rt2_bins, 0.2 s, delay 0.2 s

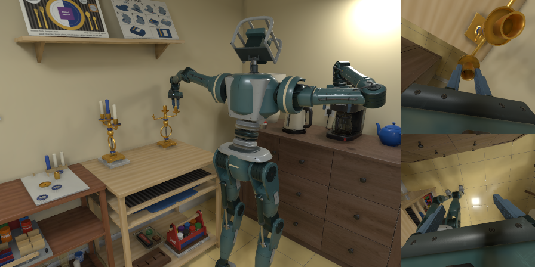R 300 -335 409, 0 0 -100, 0 -100 0, 110. L 166 805 293, 1 -1 -100, -23 97 -1, 29. Base. Camera -1181 -811 696, 68 68 -28, 70 -71 -2

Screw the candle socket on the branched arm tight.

0 128 128 128 128 128 128 0 128 128 128 129 128 44 215 128 128 128
